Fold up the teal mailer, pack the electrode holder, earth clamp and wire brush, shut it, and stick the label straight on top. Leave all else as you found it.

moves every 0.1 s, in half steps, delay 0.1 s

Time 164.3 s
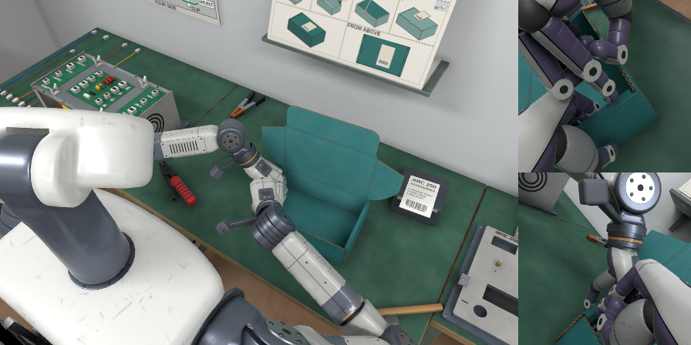C549 R492703399496593537492462592000t521544580i517549625m506544575r490540566l478538559e551691300 L497719412500600501414500551008t515464623i523442624m504441624r488441621l473440609e397673418

Lt500507501i499493501m500494501r500493501
Lm500495501
Lt500504502i499497501l500498501
Lr500499500
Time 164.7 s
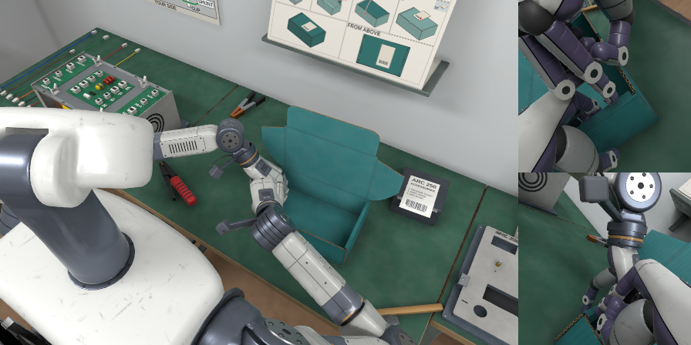C549 R492703399496593537492462592000t521544580i517549625m506544575r490540566l478538559e551691300 L497719412500600500414500551022t515472624i522434625m504434625r488434621l473432609e397673418

hold
L502506508
L504506510
L504506508
Ri501497499
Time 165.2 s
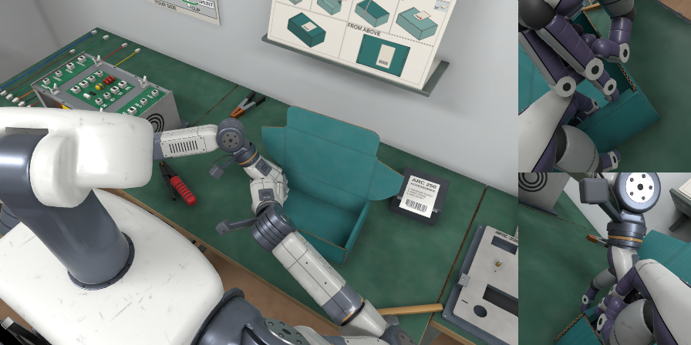C549 R492703399496593537492462592000t521544580i517549625m506544575r490540566l478538559e551691300 L497719412500600500414500551024t515473625i522434625m504434625r488433621l473431610e397673418

hold
hold
R504524504i500498499
R504508504
R502490504
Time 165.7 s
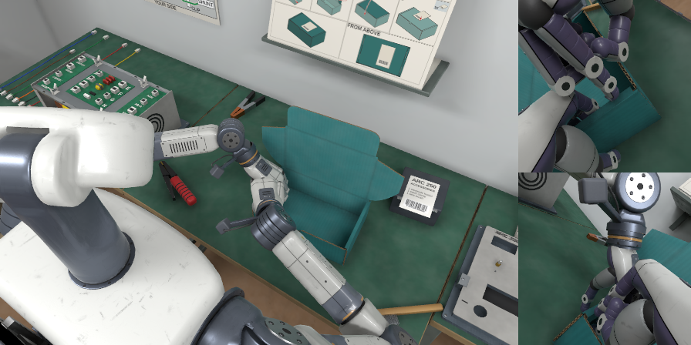C549 R492703400496593536492464593000t521544580i517548625m506544575r490540566l478538559e551690301 L497719412500600500414500551024t515473625i522434625m504434625r488433621l473431610e397673418

R506472498 L498500504
R531452481i500501500e534470492 L484498511
R562448465e558450465 L469498521
R586464464496492498500e572436445 L461500526
